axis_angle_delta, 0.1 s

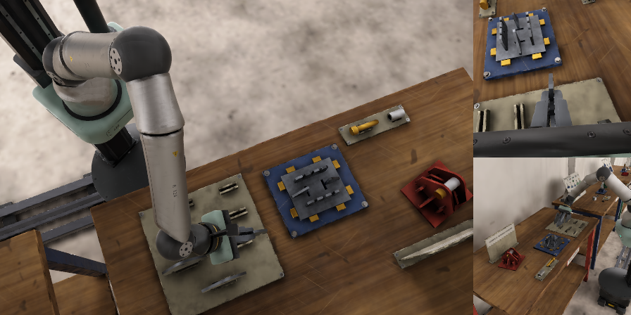R 623 -28 89, 41 57 -71, 81 -59 0, 6. Camera 693 -165 1045, -21 27 -94, 77 63 0

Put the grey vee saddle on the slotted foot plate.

position: 0.6 1.8 0.8; rotation: 0.00 0.00 -1.00 8.3; gripper: 0.0
